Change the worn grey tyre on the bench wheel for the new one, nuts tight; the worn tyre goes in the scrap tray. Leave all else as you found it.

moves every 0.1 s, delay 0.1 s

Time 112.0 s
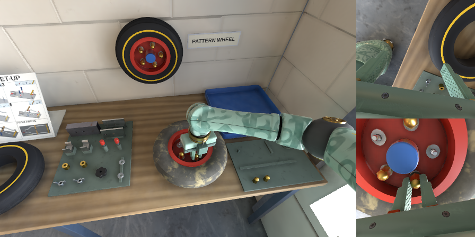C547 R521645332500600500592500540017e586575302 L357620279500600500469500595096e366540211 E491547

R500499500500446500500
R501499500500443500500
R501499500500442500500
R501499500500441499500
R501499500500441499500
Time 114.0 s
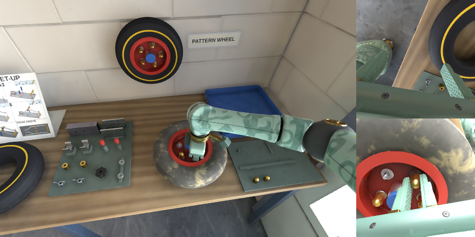C547 R521644331500600500488500401017e586576302 L357620279500600500469500595096e366540211 E491547

R500500500500500500500
hold
hold
R500491499
R501481499500501500500
R508473499500509500500
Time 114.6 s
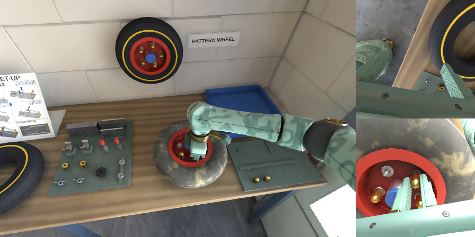C547 R521640331500600500489500401017e587574302 L357620279500600500469500595096e366540211 E491547

R517471498500519500500
R529481495500531500500
R538495494500541500500
R541501494500545500500
R542502494499546500500
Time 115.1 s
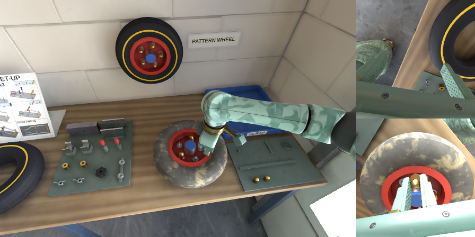C547 R535632329500600501440501420017e603567298 L357620279500600500469500595096e366540211 E491547

R542502493499547500500
R542502493500547500500
R542502494500546500500
R541502494500546500500
R541502494500546500500
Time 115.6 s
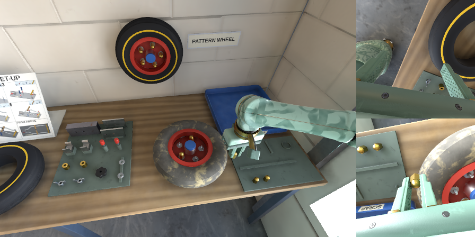C547 R560634326500600500400500506017e619562287 L357620279500600500469500595096e366540211 E491547

R541501494500546500500
R542501494500546500500
R542502494500546500500
R541502494500546500500
R540504493500546500500
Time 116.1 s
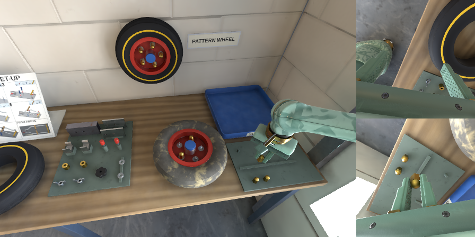C547 R581635323500600500435500576017e631555274 L357620279500600500469500595096e366540211 E491547

R537507494500546500500
R534512495500546500500
R529522496500545500500
R522531497500543500500
R512538498500538500500
